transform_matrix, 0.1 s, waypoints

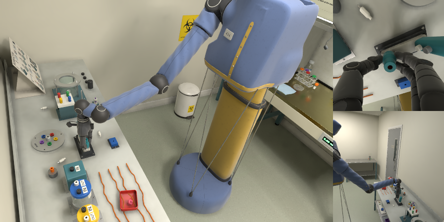R 925 -197 76, 0 -1 -100, -55 -83 1, 25, tips 0 -24 176, 15 24 178, -15 23 177. Base. Camera 1231 767 1137, -52 -58 -62, -81 57 14
matrix: 0.832 -0.555 -0.004 0.925 -0.555 -0.832 -0.013 -0.197 0.004 0.013 -1.000 0.076; gripper: 0.025; thumb: 0.000 -0.024 0.176; index: 0.015 0.024 0.178; middle: -0.015 0.023 0.177
base: 0.000 0.000 0.000

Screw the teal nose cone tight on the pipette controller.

matrix: 0.486 -0.874 -0.010 0.927 -0.874 -0.486 -0.007 -0.196 0.001 0.013 -1.000 0.076; gripper: 0.011; thumb: 0.000 -0.004 0.168; index: 0.015 0.008 0.173; middle: -0.015 0.008 0.172
base: -0.001 0.000 0.000
